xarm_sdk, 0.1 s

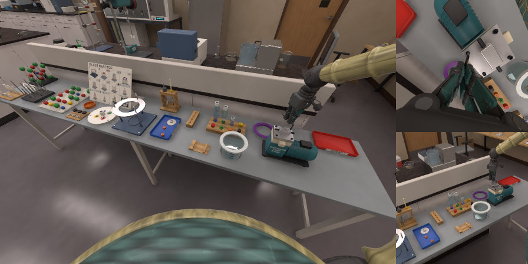R 704 -478 207, 7 0 -100, -25 97 -2, 4. Base. Head 0 46. Camera 132 -1 694, 70 0 -72, 0 -100 0
arm.set_servo_cartesian([703.6, -478.2, 206.5, -179.1, 3.7, -165.4])
arm.set_gripper_position(29)
base.move(0.0, 0.0, 0.0)
head.move(0.1, 45.9)

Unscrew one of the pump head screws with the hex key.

arm.set_servo_cartesian([693.6, -462.2, 205.0, -179.9, 3.9, -137.9])
arm.set_gripper_position(0)
base.move(0.1, 0.0, 0.0)
